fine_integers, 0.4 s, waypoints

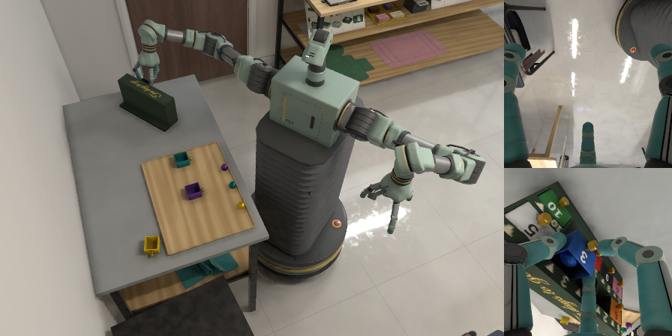R 132 -771 110, 28 0 -96, -44 89 -13, 44, tips 0 -37 147, 18 10 144, -28 18 147. L 300 426 310, 0 0 -100, 0 -100 0, 142, tips 0 82 147, 71 -41 147, -71 -41 147. Base. Camera 1170 497 1467, -52 -34 -79, -56 83 1
13213,-77069,11031,-6702,27801,-1004,4434,0,-3673,14682,1804,1049,14372,-2780,1762,14704,29969,42637,30972,31402,-5,-14,14210,0,8198,14658,7109,-4105,14653,-7107,-4104,14654,0,0,0

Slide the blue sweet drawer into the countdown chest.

13850,-77089,11057,-6653,27576,-1123,2929,0,-2847,14500,1868,1102,14368,-2070,750,14374,29998,42617,30975,31385,-5,-18,14210,0,8202,14656,7109,-4105,14652,-7109,-4104,14653,0,0,0
